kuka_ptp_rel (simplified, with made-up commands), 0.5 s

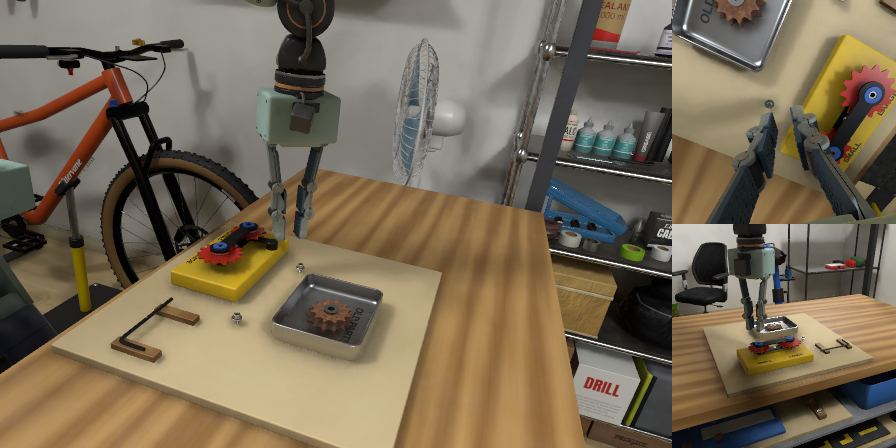R joints -4 39 19 77 -14 66 -107, 587 159 91, 0 -1 -100, -75 -66 1, 19. Torso joints 323. Base. Camera 825 -412 372, -26 88 -41, 94 33 10

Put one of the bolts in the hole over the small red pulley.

PTP_REL {A1 0.18, A2 4.95, A3 1.39, A4 -2.90, A5 -2.50, A6 -1.61, A7 -8.27}
